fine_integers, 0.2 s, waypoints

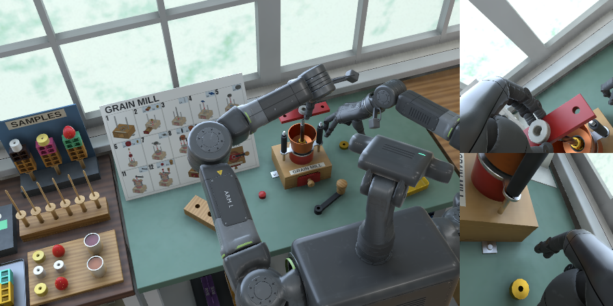R 586 -215 53, -2 1 -100, 60 80 0, 96, tips 15 -11 123, 23 103 125, 6 104 125, -10 41 66, -21 39 60. L 549 -61 259, 0 0 -100, -100 -1 0, 28, tips 15 -24 124, 24 -67 125, 6 -67 125, -10 -43 56, -22 -41 51. Base. Camera -461 348 1387, 63 -12 -77, -27 -96 -7
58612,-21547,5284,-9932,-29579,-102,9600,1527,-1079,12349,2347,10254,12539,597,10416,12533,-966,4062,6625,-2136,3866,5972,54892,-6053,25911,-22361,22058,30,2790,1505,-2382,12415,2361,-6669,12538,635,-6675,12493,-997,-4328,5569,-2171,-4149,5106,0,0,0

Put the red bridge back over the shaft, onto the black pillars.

58625,-21567,3872,-9724,-29878,-20,9600,1535,-1040,12348,2401,10388,12477,591,10394,12528,-971,4065,6574,-2096,3914,5934,55139,-6176,24727,-22230,22193,54,1321,1682,-4031,12037,2264,-5849,12324,560,-5945,12266,-1010,-4358,5544,-2100,-4063,5189,16,-14,3
